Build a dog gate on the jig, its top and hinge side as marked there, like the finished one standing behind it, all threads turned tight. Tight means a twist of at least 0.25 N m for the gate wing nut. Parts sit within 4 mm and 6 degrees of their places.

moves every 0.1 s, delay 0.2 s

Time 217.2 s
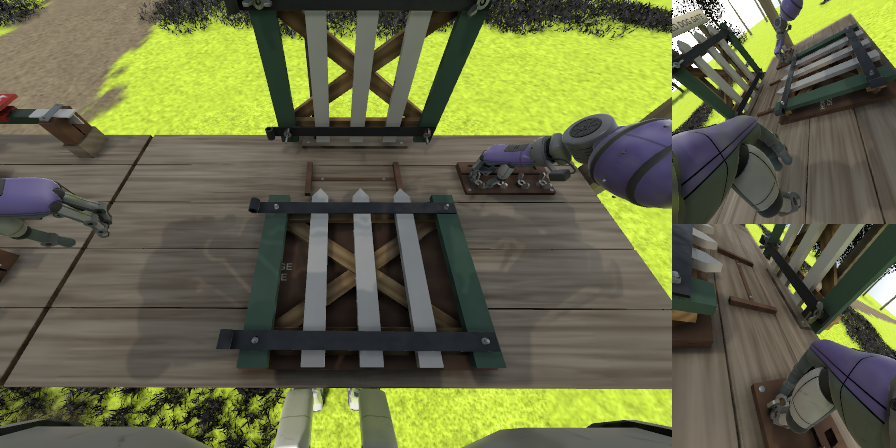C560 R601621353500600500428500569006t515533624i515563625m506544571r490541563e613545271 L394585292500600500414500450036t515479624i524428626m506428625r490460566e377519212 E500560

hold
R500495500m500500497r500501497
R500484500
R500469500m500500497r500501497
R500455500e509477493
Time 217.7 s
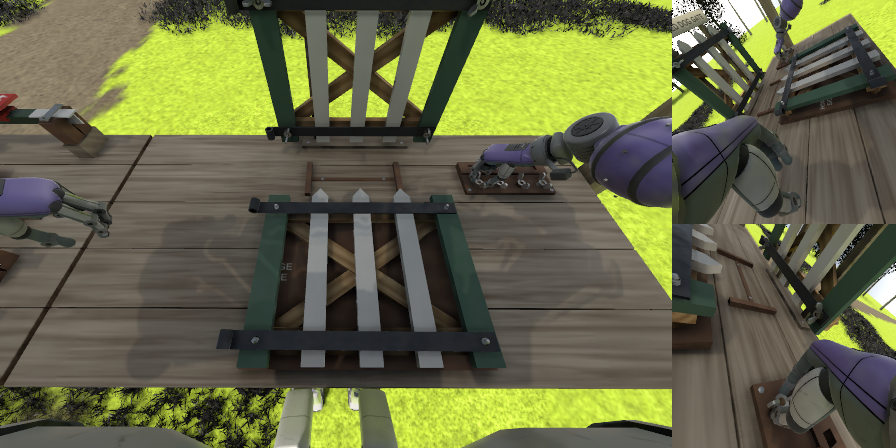C560 R601618353500600500428500569006t515533624i516563625m506544566r490541558e614544270 L394585292500600500414500450036t515479624i524428626m506428625r490460566e377519212 E500560

R494448499500498501500m500501497r500501498e509475493
R480450496499493501500 L499501500
R463465492499487500500
R449481490500483500500
R441495487500480500500
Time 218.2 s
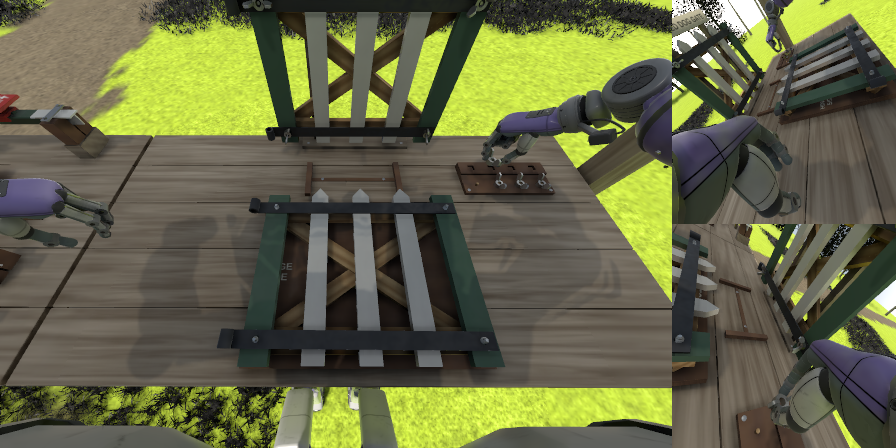C560 R590594351500600500420500559006t515533624i516563625m506545563r490543556e618534267 L394585292500600500414500450036t515479624i524428626m506428625r490460566e377519213 E500560

R436500487500479501500e492500514
R436501487500479501500e489500518
R437500487500479500500e486502520
R437500486500479500500e483503523
R437500486499479501500e479503526
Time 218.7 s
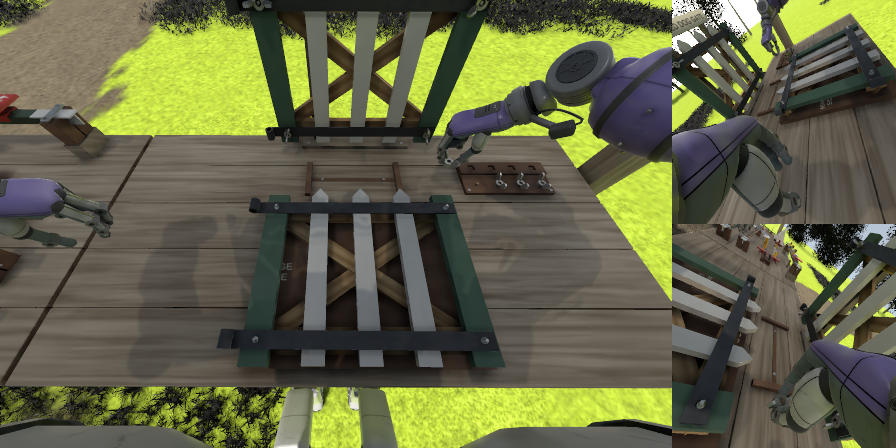C560 R557594344500600500403500525006t515533624i516563625m506545563r490543556e613534274 L394585292500600500414500450036t515479624i524428626m506428625r490460566e377519213 E500560

R436500486499479501500
R435499487500479500500
R436500487500479500500
R438500487500479501500e462504530
R436500486500478501500e457502530
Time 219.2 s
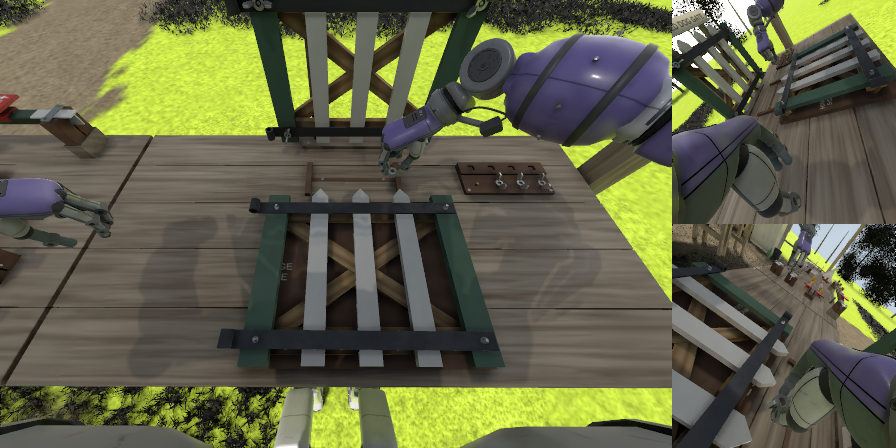C560 R527594337500600500400500491006t515533624i516563625m506545563r490543556e599537289 L394585292500600500414500450036t515479624i524428626m506428625r490460566e377519213 E500560

R437500487500479500500e453502528
R437500486500479500500e448504525
R436500486500479501500e442504522
R438500487500480501500t502511497r500501500e440503517
R439501487500480500500e436503513
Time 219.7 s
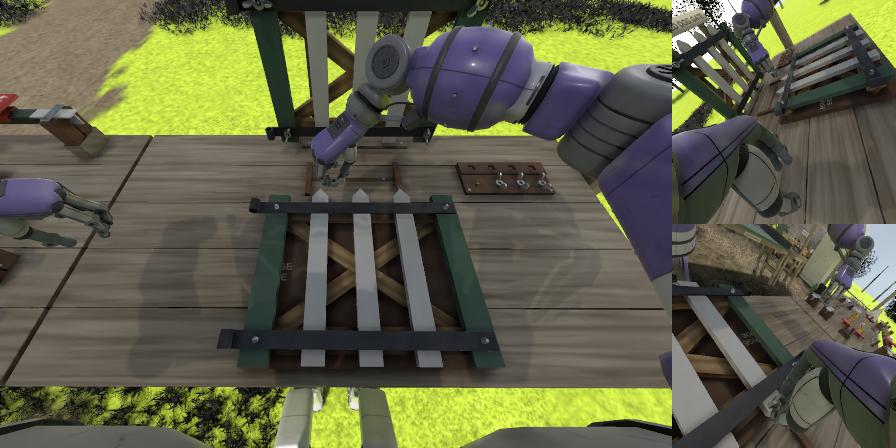C560 R494594330500600499412499453006t515533624i516563625m506545563r490543556e573538302 L394585292500600500414500450036t515479624i524428626m506428625r490460566e377519213 E500560

R446502488501482500500e440503507
R454505490501485500500e447504501
R467510493501489501500e459505498
R483515496
R494513499500498500500
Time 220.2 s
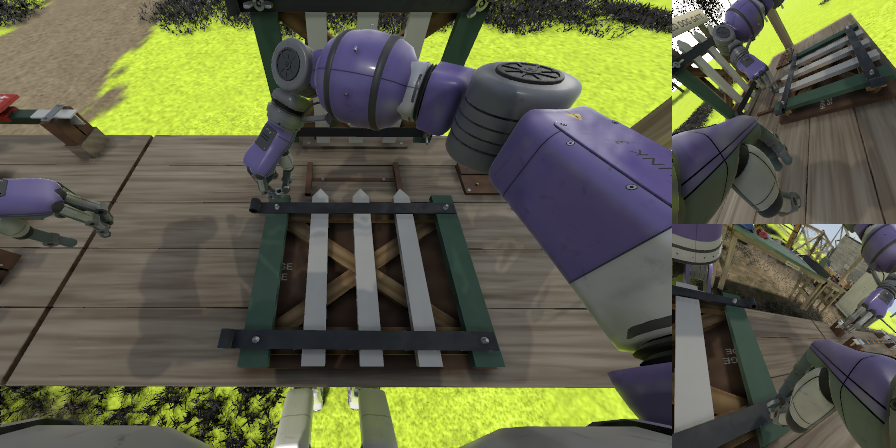C560 R468597324500600499430499429006t516533624i516563625m506545563r490543555e543540305 L394585292500600500414500450036t515479624i524428626m506428625r490460566e377519213 E500560

hold
hold
hold
hold
hold
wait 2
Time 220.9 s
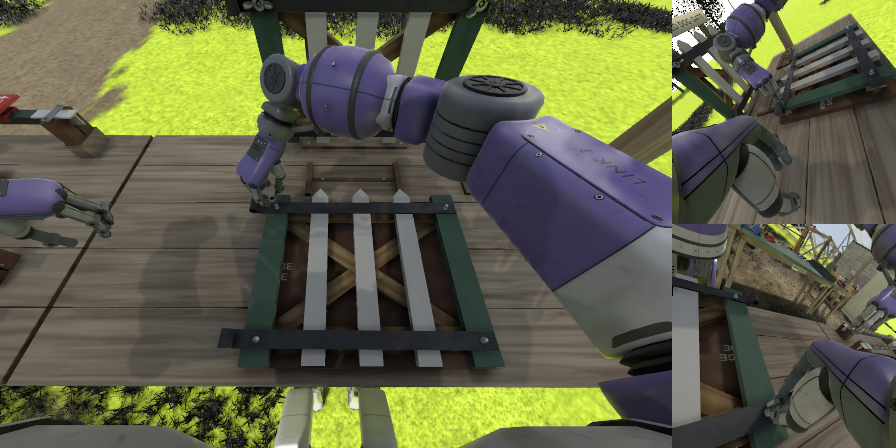C560 R466600324500600499431499428006t516533624i516563625m506545563r490543555e540542305 L394585292500600500414500450036t515479624i524428626m506428625r490460566e377519213 E500560

R501505501500500501500
R502510501
R502511501500500502500
R502510501
R501508500
R500506500500503500500
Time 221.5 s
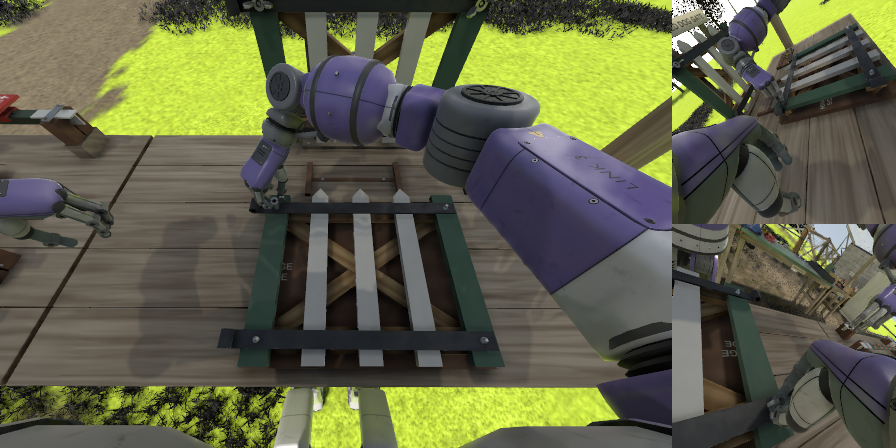C560 R467604324497600499431498428006t516533624i516563625m506545563r490543555e541545304 L394585292500600500414500450036t515479624i524428626m506428625r490460566e377519213 E500560

R500503499500520500500
R500502500500537500500e542497502
R501501499500544500500
R501501499500545500500
R500501499500542501500
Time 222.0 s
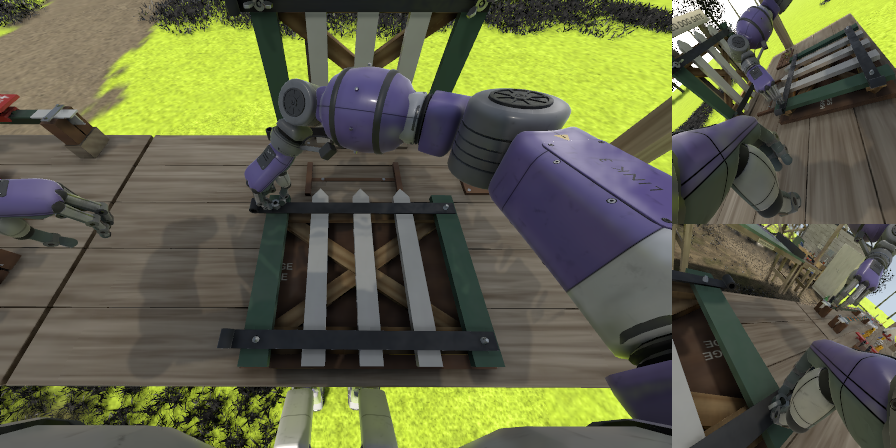C560 R466606324498600501407499463006t515533624i516563625m506545563r490543555e553544305 L394585292500600500414500450036t515479624i524428626m506428625r490460566e377519213 E500560

R500500499500537501500 L500500500
R500501498500534501500e508490500
R500501498499536500500e507514496
R499501499499539500500t504511497
R499501500500544500500
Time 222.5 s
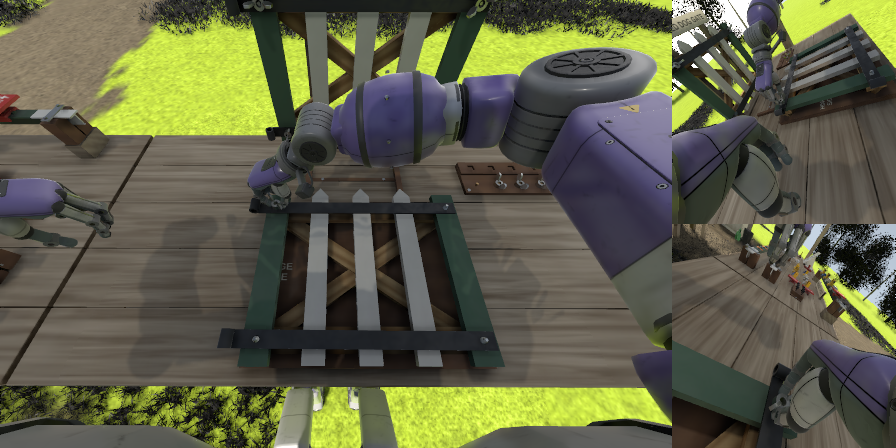C560 R467606323499600502405498530006t514533624i516563625m506545563r490543555e562540305 L394585292500600500414500450036t515479624i524428626m506428625r490460566e377519213 E500560

R499501500501548500500
R499501500501549500500
R499501500500549500500
R499500500500538500500e469513497
R500500500500518499500
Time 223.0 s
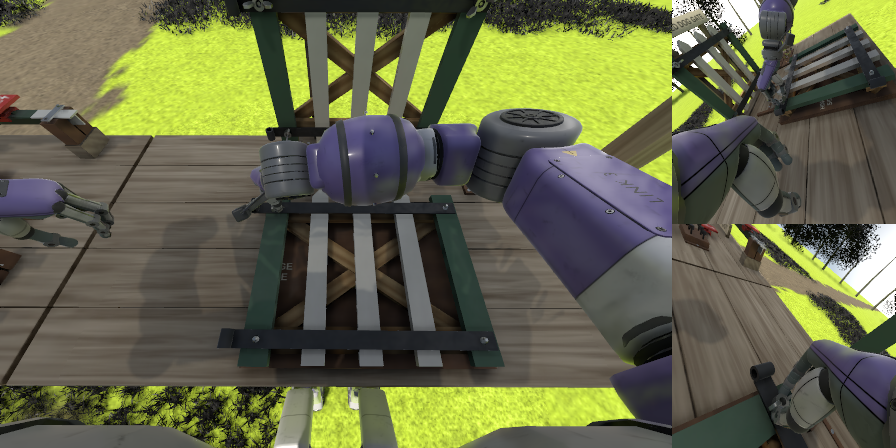C560 R466606323500600503458497591006t514533624i516563625m506545563r490543555e553553302 L394585292500600500414500450036t515479624i524428626m506428625r490460566e377519213 E500560

Rt505511497
R501501500500501499500
hold
hold
R500498500499500500500t501505499i500495499
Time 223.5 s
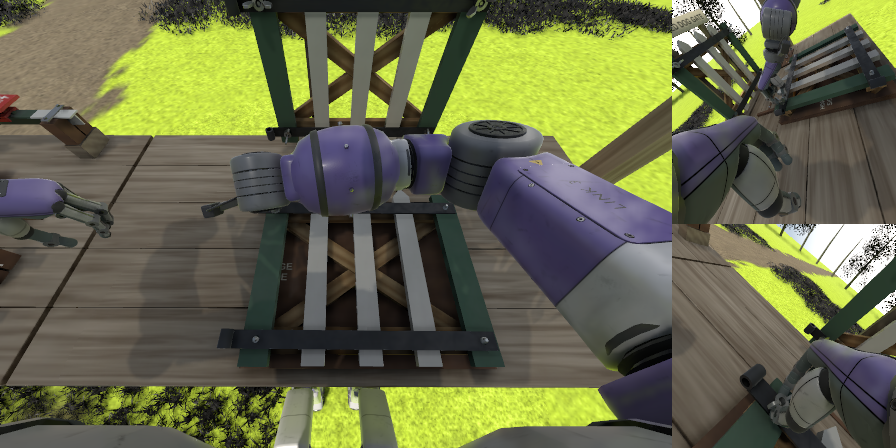C560 R466606323501600503473497596006t516533624i516563625m506545563r490543555e548553302 L394585292500600500414500450036t515479624i524428626m506428625r490460566e377519213 E500560

R499494501497500501500t499500500i500501500
R499493501t500499500
R500493501t500498500i500501500
R506496500500495500500t500498500i500502500
R516499500500489500500t500495500i500504500m500499502r500499502
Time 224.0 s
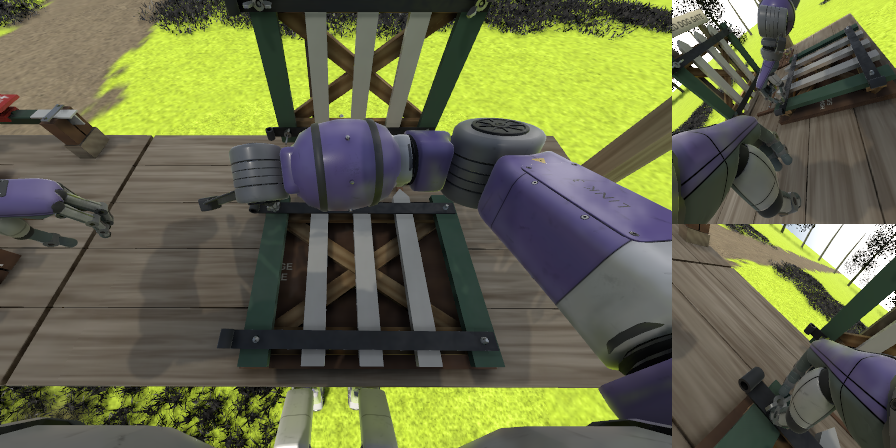C560 R466603324500600500472500596009t515531625i516565625m506545563r490543555e549552302 L394585292500600500414500450036t515479624i524428626m506428625r490460566e377519213 E500560

R522500496500484500500t500490500i500509500m500499506r500499505
R524500490500483500500t500487500i499513500m500498507r500499505
R520500483499482500500i499511499m500499507r500499505e532493497
R512501478499482500500i499506499m500500505r500499505e524493498
R503501478500482500500m500501504r500499504
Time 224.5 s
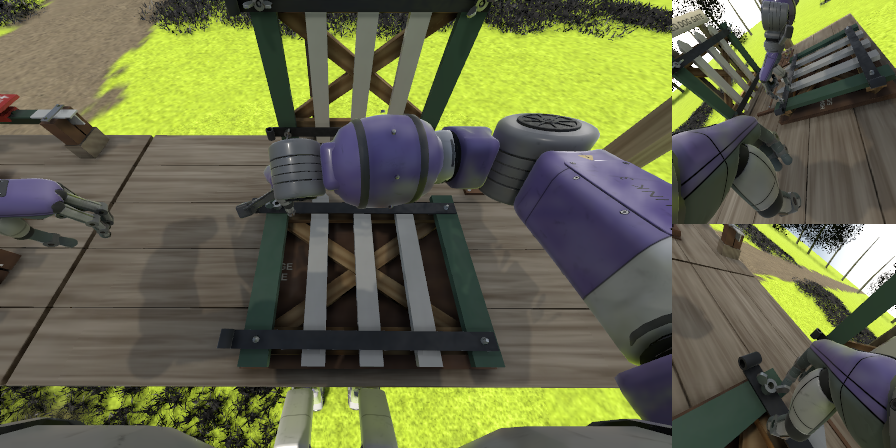C560 R475603320500600500448499586029t515518625i515582626m506543570r490542561e564550302 L394585292500600500414500450036t515479624i524428626m506428625r490460566e377519213 E500560

R494501482500482500500i500496500r500499503
R486500488499482500500i501493500
R481500496499482500500i502492500
R479500504499481500500i503492501
R480501511499481500500i503494501
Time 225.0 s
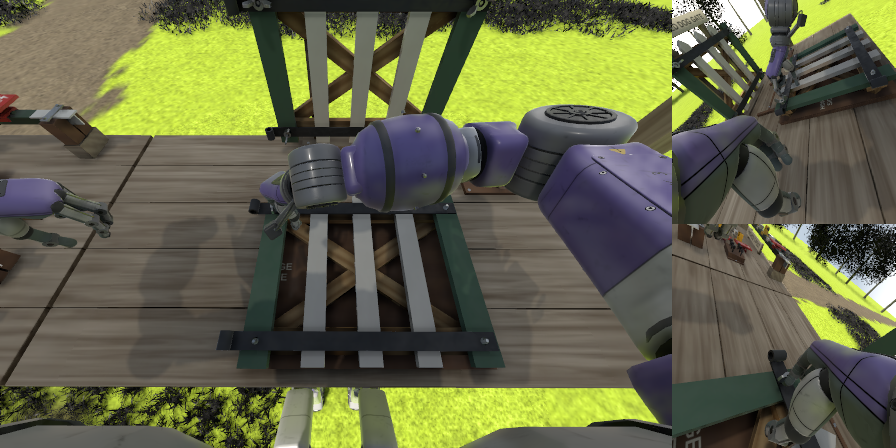C560 R472603313500600500424500565032t515516625i513582625m506544574r490540566e566547302 L394585292500600500414500450036t515479624i524428626m506428625r490460566e377519212 E500560

R485501517499481500500
R491502522500481500500e493485505
R500502525500481500500i502510502
R509501525500482500500i501514502
R517500521500482501500i500508500
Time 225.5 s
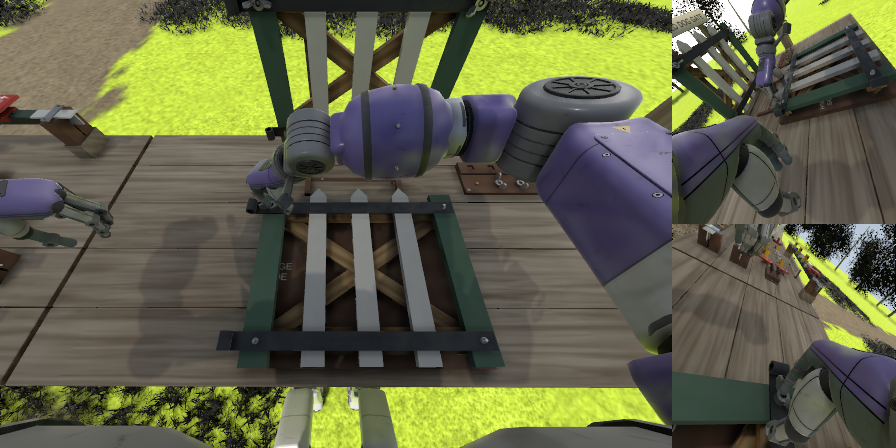C560 R468603323501600500407501537027t515516625i516573625m507544574r490540566e563541305 L394585292500600500414500450036t515479624i524428626m506428625r490460566e377519213 E500560

R522500513500482501500i499501500
R523500504500482500500i498498500
R520500496501482500500
R515500489501482500500
R507500484500482500500
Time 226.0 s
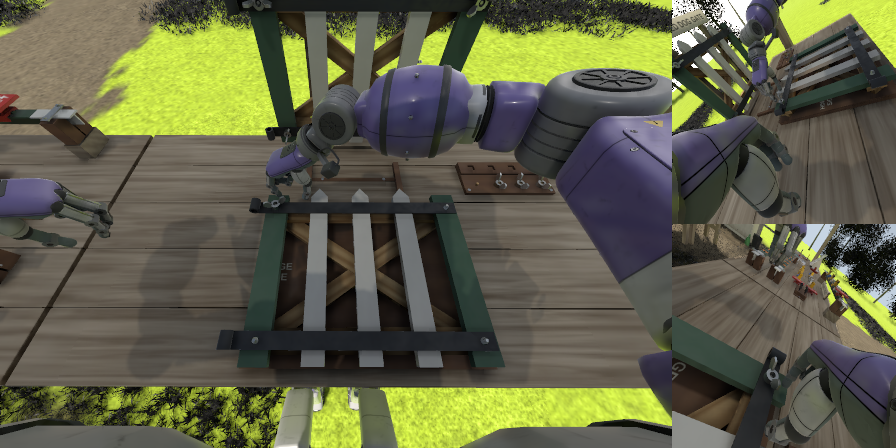C560 R478603328500600500400500505029t515516625i515578626m506544574r490540566e570541303 L394585292500600500414500450036t515479624i524428626m506428625r490460566e377519212 E500560

R499501482499482499500e495502501
R490501482499481499500e486502503
R483501488500481500500i502498500e477504504
R478501496500482500500
R476501504500484500500
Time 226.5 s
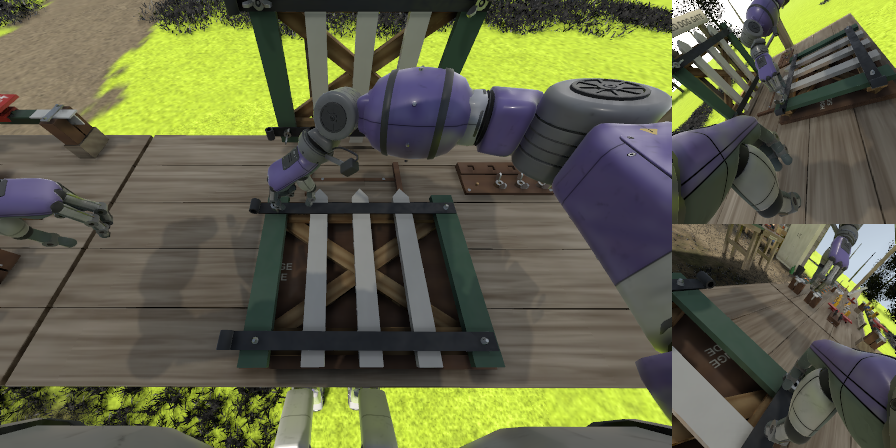C560 R476604320500600500404500473028t515516625i515575626m507544574r490540566e566543303 L394585292500600500414500450036t515479624i524428626m506428625r490460566e377519213 E500560

R476501511500486499500i500503500
R482500518501490500500i500504500
R489500522i499505500
R499500523
R508500522i498503499
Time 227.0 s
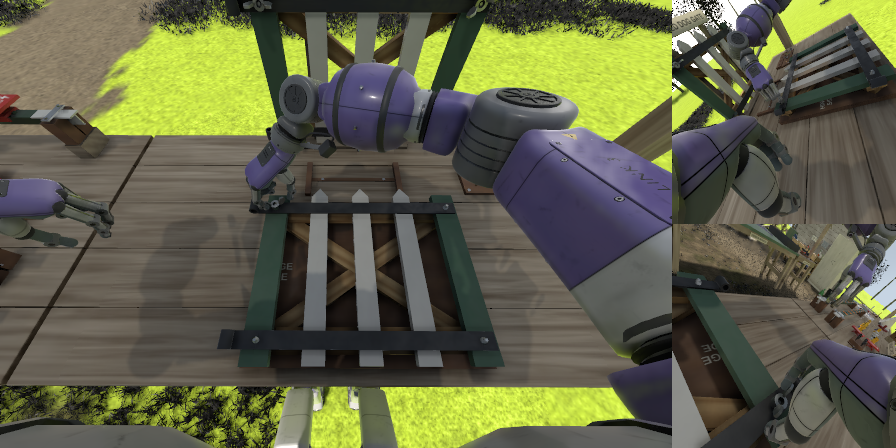C560 R467604327500600500412500452029t515516625i516577626m506544574r490540566e549545305 L394585292500600500414500450036t515479624i524428626m506428625r490460566e377519213 E500560

R515500518
R520501511i499498500
R523501502i500496500e520497502
R522501494i500494500
R517501486i500493500
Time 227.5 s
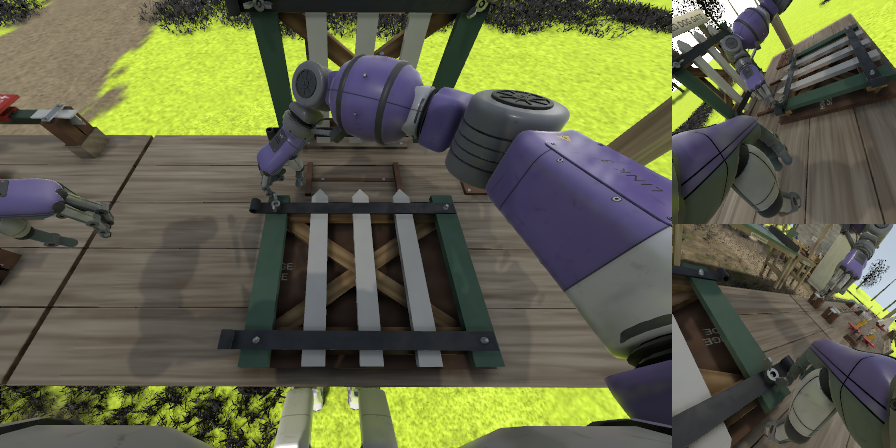C560 R475604333499600500412500453032t515516625i514583625m506544574r490540566e552545305 L394585292500600500414500450036t515479624i524428626m506428625r490460566e377519213 E500560

R512500480i501492500
R503500477
R495501477i502496500
R486501481
R480501487
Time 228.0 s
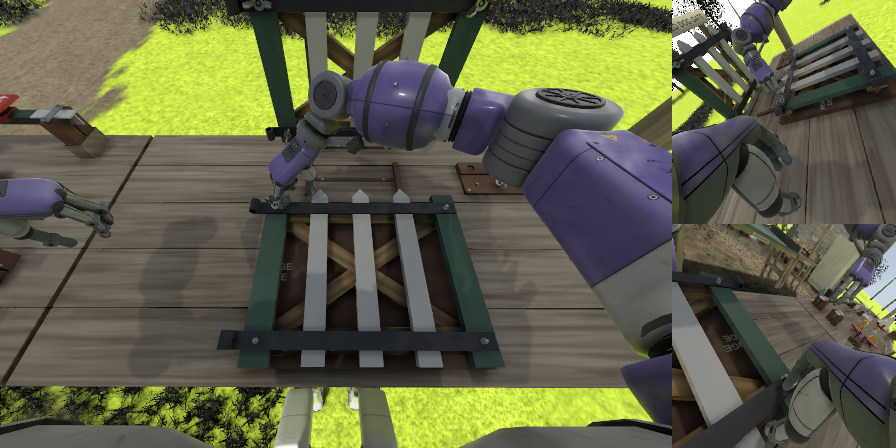C560 R478604324500600501411500453027t515516625i515573625m507544574r490540566e561545304 L394585292500600500414500450036t515479624i524428626m506428625r490460566e377519213 E500560

R477501495i501503501
R477500505i500505501
R481500513i500506501
R487500519500500500500i499505500e476497502
R496500522i499505500
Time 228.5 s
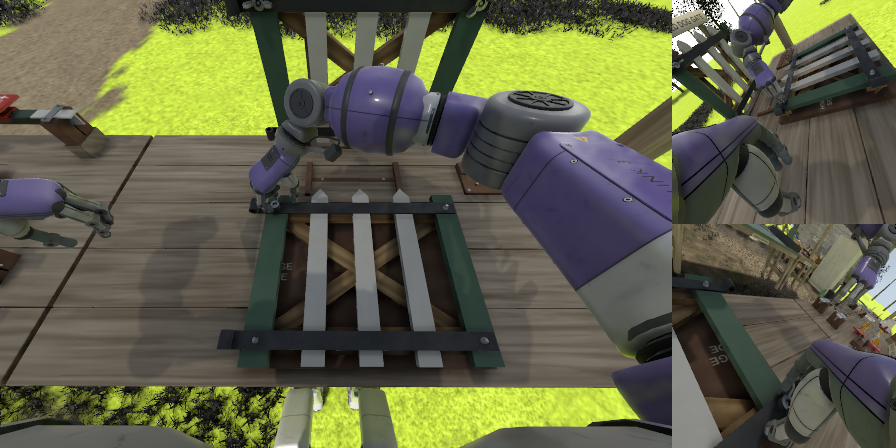C560 R468604324500600500412500453027t515516625i516574626m506544574r490540566e552546304 L394585292500600500414500450036t515479624i524428626m506428625r490460566e377519213 E500560

R505500524i499504500
R513500520i499502500
R519500513i499499500
R522501504
R523501496i499495499
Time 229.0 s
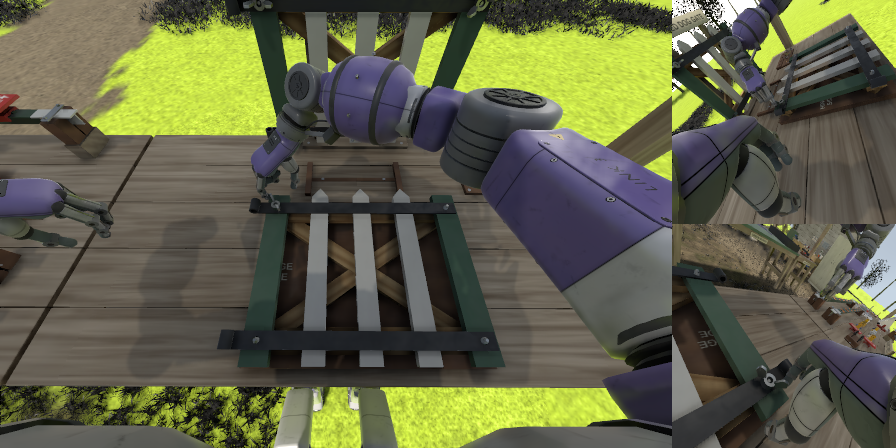C560 R471604333500600500412500453032t515516625i515583626m506544574r490540566e549545305 L394585292500600500414500450036t515479624i524428626m506428625r490460566e377519213 E500560

R519501488i500494499
R514501482i501493500e524497498
R505501478i501494500
R497500477
R489501479i502498500
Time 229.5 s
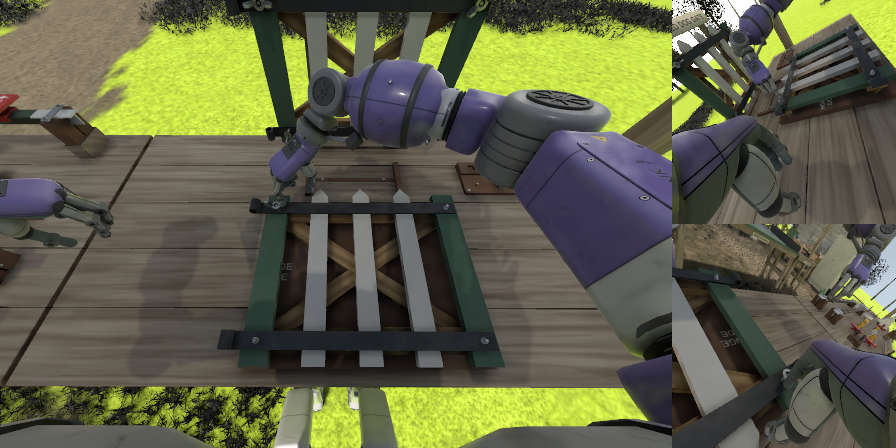C560 R479604326500600501412500453028t515516625i514575625m507544574r490540566e560545304 L394585292500600500414500450036t515479624i524428626m506428625r490460566e377519213 E500560

R482500485
R478501493i501502500
R477501502i500504501
R481500510i500506501
R488500517
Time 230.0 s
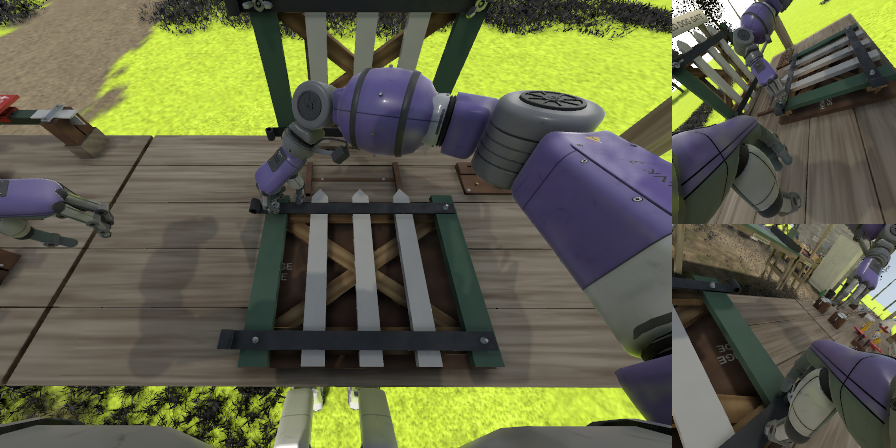C560 R470605322500600500412500453027t515516625i516572625m507544574r490540566e555546304 L394585292500600500414500450036t515479624i524428626m506428625r490460566e377519213 E500560

R495500516i499505500
R498500509i498505500
hold
hold
Rt500502500i499502500
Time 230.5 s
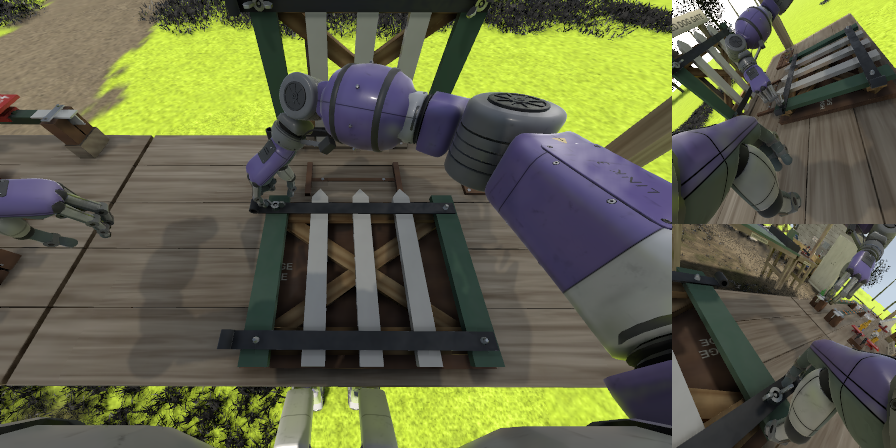C560 R467605327500600500412500453030t515516625i515580626m506544574r490540566e549546304 L394585292500600500414500450036t515479624i524428626m506428625r490460566e377519213 E500560

R499501497500500500500t500506500i499500500
R497501493
R496502492500499500500t499505500i500500499
R496501493t500504500i501500500
Rt500502499i501496500e499497501
Rt501511497i501485498m500500498r500500498
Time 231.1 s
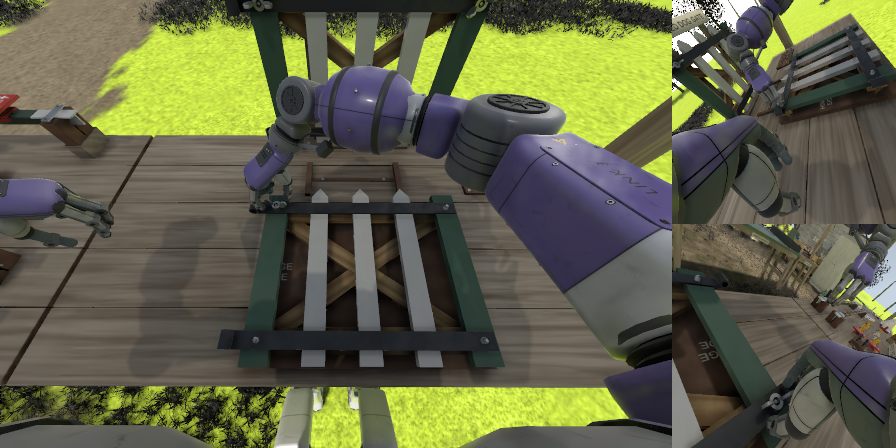C560 R466605324500600500412500452023t515523625i515580625m506544574r490540566e549547304 L394585292500600500414500450036t515479624i524428626m506428625r490460566e377519213 E500560

Rt500501500i500496500m499500500r500500501
Ri500496501m500500501r500500501
Ri499498501
Ri500495500
R500501500500502500500t501510498i501489498m500500499r500500499
